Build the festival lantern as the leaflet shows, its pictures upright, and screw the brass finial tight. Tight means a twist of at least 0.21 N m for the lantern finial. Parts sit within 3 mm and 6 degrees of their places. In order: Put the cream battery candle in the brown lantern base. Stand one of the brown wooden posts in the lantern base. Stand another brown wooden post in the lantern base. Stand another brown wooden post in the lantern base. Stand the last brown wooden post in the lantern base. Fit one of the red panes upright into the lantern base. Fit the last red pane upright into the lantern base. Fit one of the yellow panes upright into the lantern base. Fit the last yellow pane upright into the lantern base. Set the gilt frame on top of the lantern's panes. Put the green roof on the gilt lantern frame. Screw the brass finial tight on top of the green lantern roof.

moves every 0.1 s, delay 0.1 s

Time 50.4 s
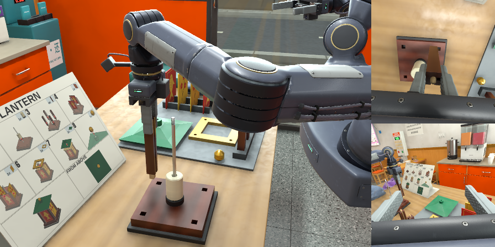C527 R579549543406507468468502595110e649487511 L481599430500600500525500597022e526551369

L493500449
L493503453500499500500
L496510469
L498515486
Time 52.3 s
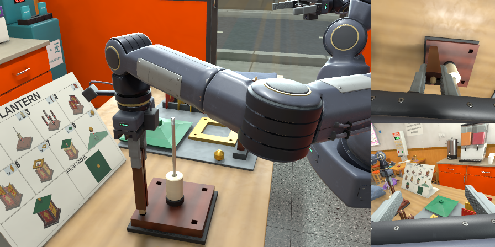C527 R579549543406507468468502595110e650487511 L478606408501600500524500597022e533553354

L501504500
L501502500
L501500500
hold
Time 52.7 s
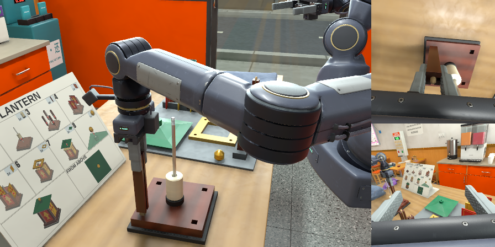C527 R579549543406507468468502595110e650487511 L478608408501600500524500597022e533554354

hold
L501501500
L501502500
L501505500
L501506500
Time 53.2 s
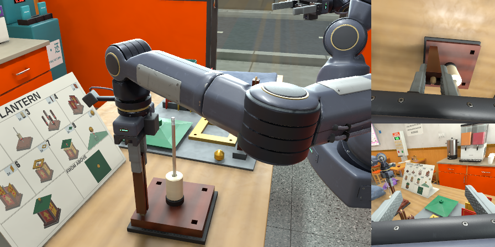C527 R579549543406507468468502595110e650487511 L478608408501600500524500597022e533555354

L501505500
L501503500500500500523
hold
hold
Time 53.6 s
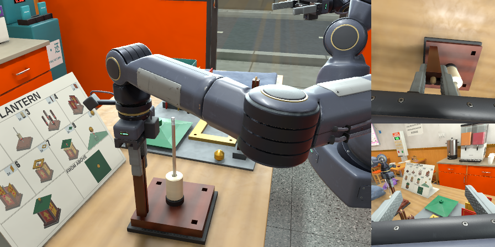C527 R579549543406507468468502595110e650487511 L478610408501600499524500597022e533556354

hold
hold
hold
hold
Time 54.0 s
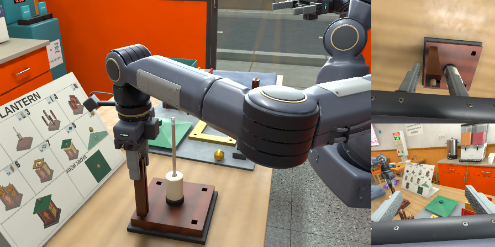C527 R579549543406507468468502595110e650487511 L478611408501600500524500597045e533556354

hold
hold
L501495500e500501500
L501488500e500499500
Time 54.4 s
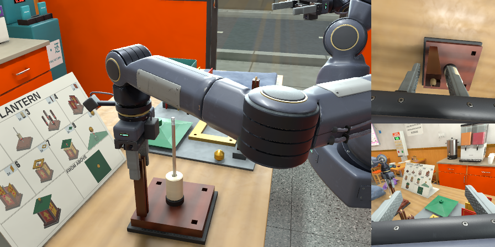C527 R579549543406507468468502595110e650487511 L478611408501600500524500597045e533556354

L502479499500500501500
L503473496
L506471488501499504500
L510471479501497507500
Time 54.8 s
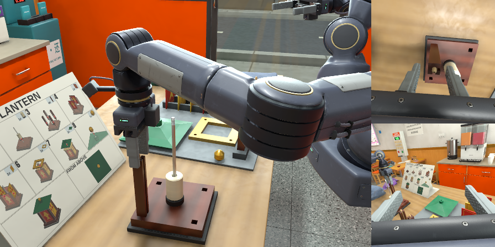C527 R579549543406507468468502595110e649486512 L478601407500600500524500597045e534553353

L516475469502495510500
L519477461503494512500e540491459
L520479457503494513500
L520479457502494513500
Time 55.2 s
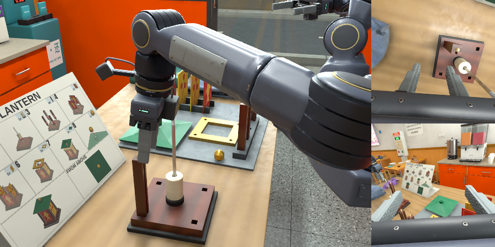C527 R579549543406507468468502595110e649486511 L485591393483599503516500599045e547547339

L520478458501495513500
L521478456501494513500e556497470
L521479457501494513500e555503475
L521478456501494514500e559505478
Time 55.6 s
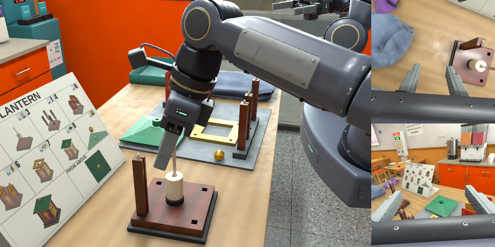C527 R579549543406507468468502595110e649487511 L494582374464593502507500600045e570543324

L520478456501494514500e556507484
L520478457500494513500e554511488
L520478457500494513500
L518481462500495511500
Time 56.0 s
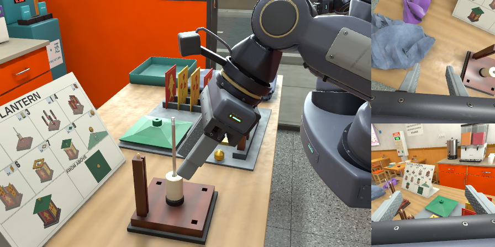C527 R579549542406507468468502595110e649487511 L503572355445584499498500600045e595547317

L513486472499496508500
L508491482499497506500
L504495492
hold
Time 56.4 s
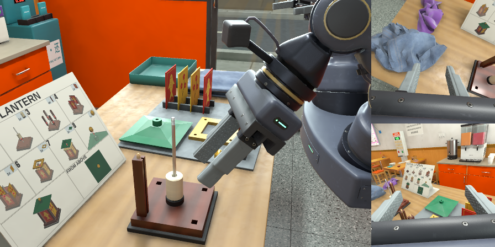C527 R579548543406507468468502595110e650487511 L508567344436577495493500600045e610551316

hold
hold
L500500500
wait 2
R497500501501500500500
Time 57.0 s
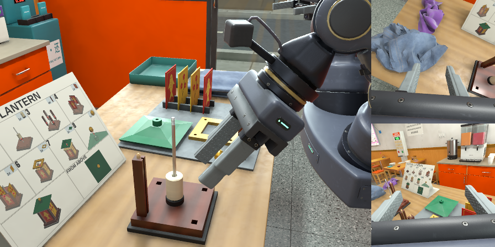C527 R579548542406507468468502595110e650487511 L508567344436577495493500600045e611552316

R494501502502500499500
R491502503503500498500e494497503
R488502503504500498500e490495503
R485503504505500498500e488495504
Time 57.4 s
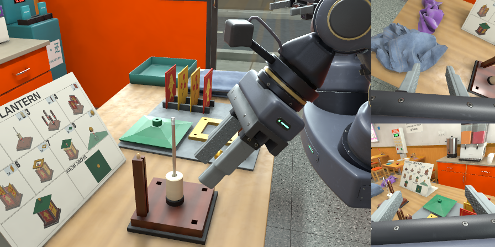C527 R576549543406510468468499595110e648486511 L508566344436577495493500600045e611552316

R483504504506500498500e488496504
R480505504507500497500e486496504
R476506503507499497500e485496505
R474508502508499497500e483496507
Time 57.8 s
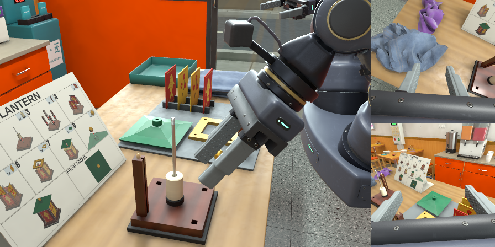C527 R568551545406516469467492594110e643484513 L508567344436577495493500600045e611552316

R472510501508499497500e481496508
R470512500508499497500e479496509
R469514498507498497500e479497510
R468515496507498496500e479498512
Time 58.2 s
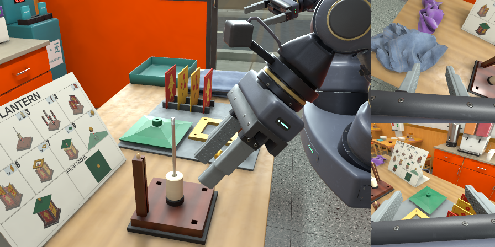C527 R555556544408524469464482592110e634483517 L508567344436577495493500600045e611552316

R467517494507498496500e478499513
R466520491506498497500e477500515
R467522488505497497500e477503517
R468522485505497496500e478504517
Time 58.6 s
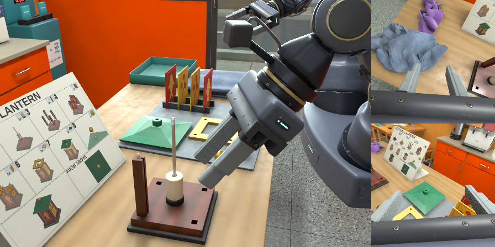C527 R540564541411532468460476588110e624482523 L508567344436577495493500600045e611552316

R470523482504497496500
R472524478503497497500
R473524474502496497500e479509522
R476522473501496496500e483511523
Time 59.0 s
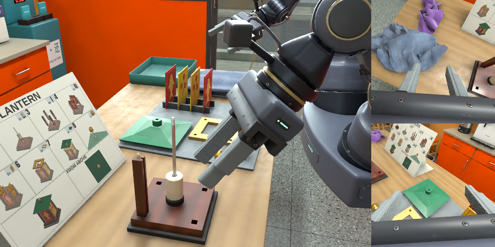C527 R527574532415539465453473584110e614485531 L508567344436577495493500600045e611552316

R479520474500497496500e485512523
R480517473500498497500e485513523
R482515475500499497500e488514522
R484512478500499496500e491514521
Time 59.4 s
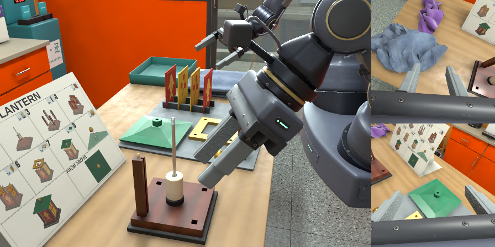C527 R517582520418543462449475582110e607490541 L508567344436577495493500600045e611552316

R485509482501500495500e494514520
R486506485501501494500e496514519
R489503487500501494500e498513517
R491500487500501494500e499513517
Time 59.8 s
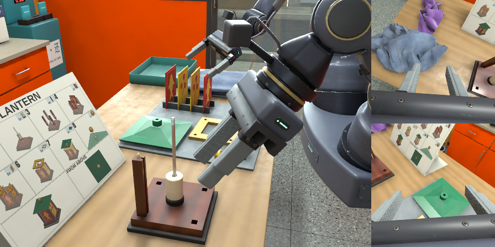C527 R510586512422550463447479582110e604496550 L508567344436577495493500600045e611552316

R494498487499500494500e501513516
R497496486498499494500e502513515
R499494487498498494500e503512513
R501492486498497494500e503512513
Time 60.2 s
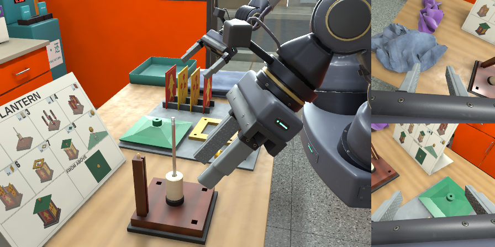C527 R508585507427557461445485582110e604502557 L507567344436577495493500600045e611552316

R503490486498497495500e504512512
R505489486497497495500e504511511
R505489487497496496500e504511510
R505489489497496497500e503509508
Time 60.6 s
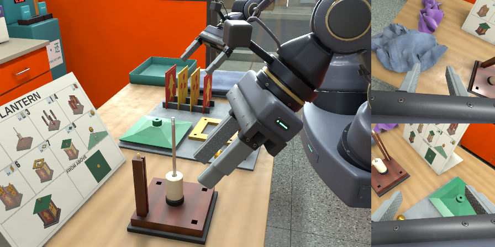C527 R509581501434561456440493580110e605507562 L508567344436577495493500600045e611552316

R506489490497496497500e503508507
R506490492497497498500e503507506
R505492494498497498500
R504494495
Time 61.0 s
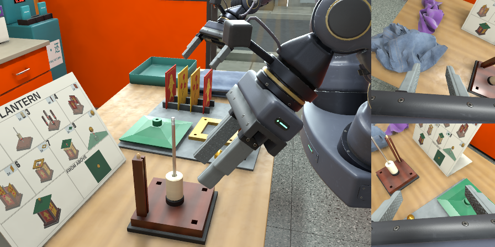C527 R511577496439562450436498577110e607510565 L508567344436577495493500600045e611552316

R503496497499499499500
R503497498499499500500
hold
hold
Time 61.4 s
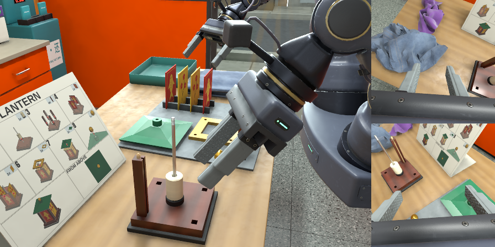C527 R512576495440562449435500576110e607511566 L508567344436577495493500600045e611552316

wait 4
R502499501
hold
hold
hold
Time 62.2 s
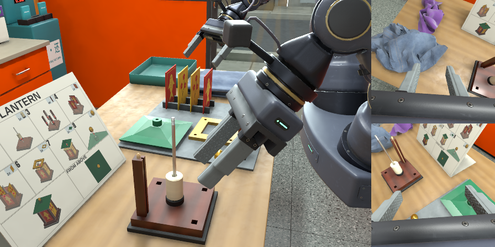C527 R512576495440562449435500576110e608511566 L508567344436577495493500600045e611552316

R506502502500498500460
R514506504500495500460
R526513509500492500460
R535518512500488500500
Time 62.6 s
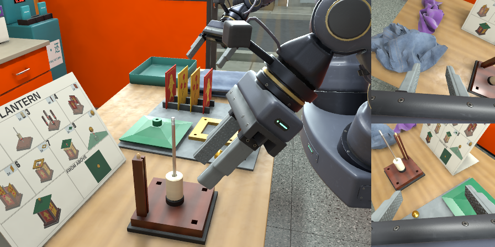C527 R516578496443562446431500572103e610515569 L507567344436577495493500600045e611552316

R541521514500485500460e533553525
R543522514499484500463e537553519
R546524514499484500500e539552512
R546524514500484500500
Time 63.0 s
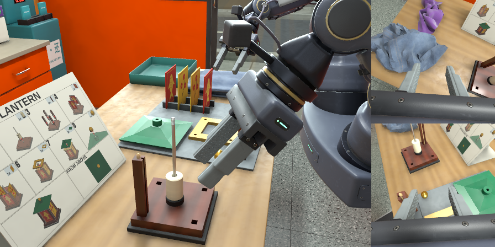C527 R533587502456561434417500556046e624536579 L508567344436577495493500600045e611552316

R543522514501484499500
R539520513500486499500
R530516510500489499500
R519510506500493499500
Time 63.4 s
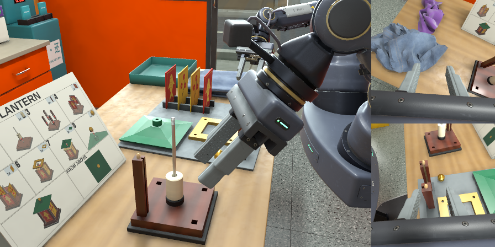C527 R551596508470561427407500537044e639553580 L508567344436577495493500600045e611552316

R509505503
hold
hold
hold
hold
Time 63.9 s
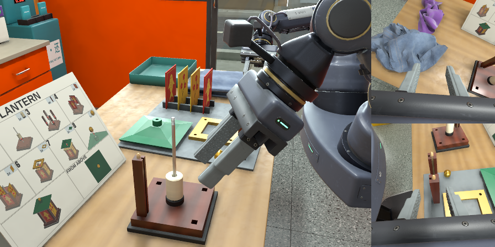C527 R554598509474561425406500533044e643556579 L508567344436577495493500600045e611552316

R499502497
R497505493500499501500
R495510487
R493514482
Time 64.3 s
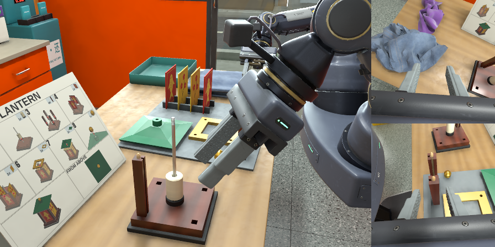C527 R553600507474561425405500532044e641557579 L508567344436577495493500600045e611552316

R493515481
R493514482501500500500
R494512485
R496510487
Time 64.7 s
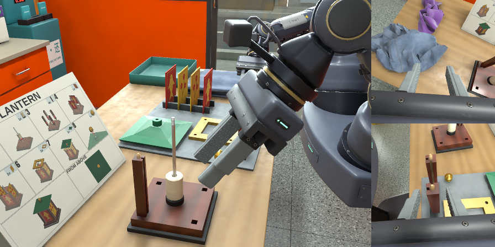C527 R550606499475562426405500532044e633558582 L508567344436577495493500600045e611552316

R498507491
R499504495
R500502498
hold
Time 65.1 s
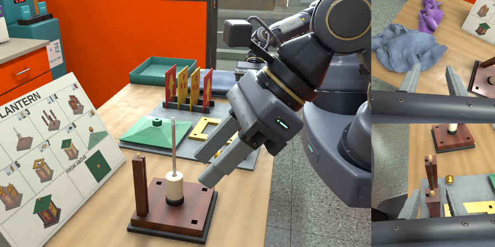C527 R548609496474562426405500532044e627559583 L508567344436577495493500600045e611552316

hold
R501500500500500500466
hold
hold
hold
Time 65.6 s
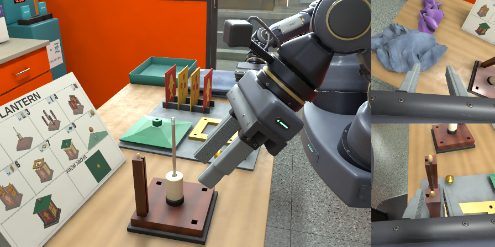C527 R548609496474562426405500532027e627559583 L508567344436577495493500600045e611552316

hold
hold
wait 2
R500495500
R500489500
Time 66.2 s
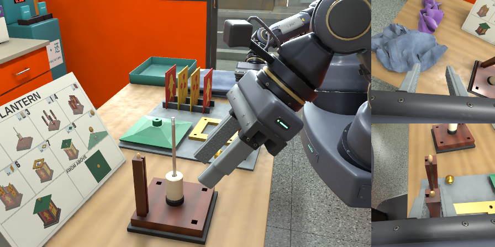C527 R548609496474562426405500532021e627559583 L508567344436577495493500600045e611552316

R501480500
R499474499
R491473495
R480477490499499500500
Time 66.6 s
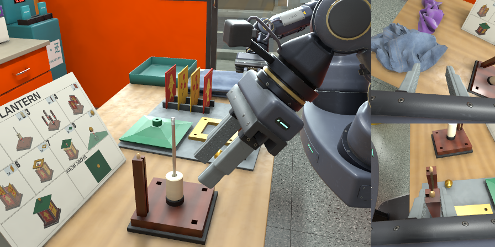C527 R548600495474562426405500532021e627555583 L508567344436577495493500600045e611552316

R467486484e453489501
R459496480500499500500
R455500477500499501500
R455500478500499501500
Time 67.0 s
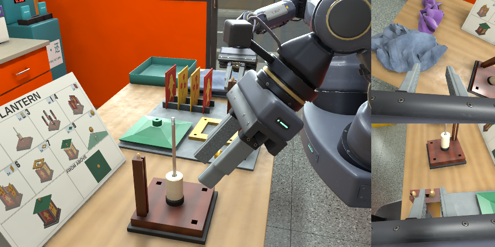C527 R533596488476562425405500530021e609550583 L508567344436577495493500600045e611552316

R456500478500499500500
R456500478500499500500
R457500476
R460501473500499501500
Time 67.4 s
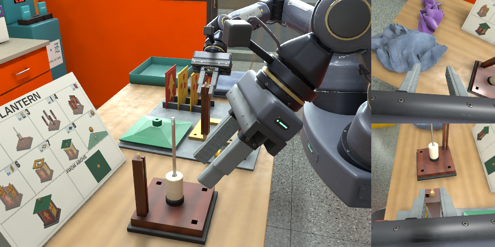C527 R513596478478562424404501528021e584551578 L507567344436577495493500600045e611552316

R464500468
R469500464500499500500
R475500460501499500500
R477500457
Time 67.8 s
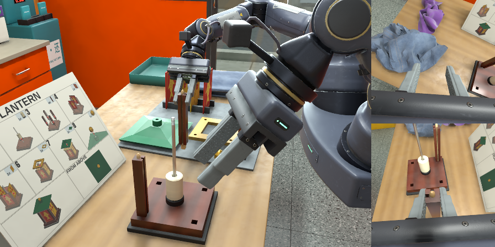C527 R498596463480562424404501526021e565553567 L507567344436577495493500600045e611552316

R478500455500499501500
R479501456
R480502456500499500500
R482504461500499500500
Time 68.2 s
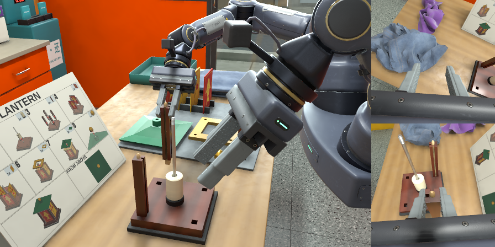C527 R488597443481562424403500525021e549553552 L507567344436577495493500600045e611552316

R489510476
R496515490
R500511499
hold
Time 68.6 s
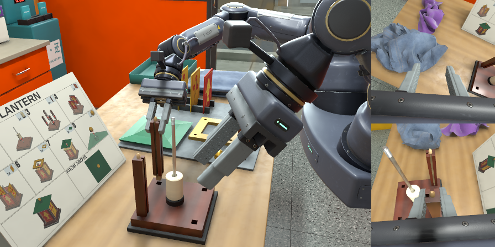C527 R484601434481562424403500524021e542556541 L507567343436577495493500600045e611552316

hold
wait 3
R501499502
hold
hold
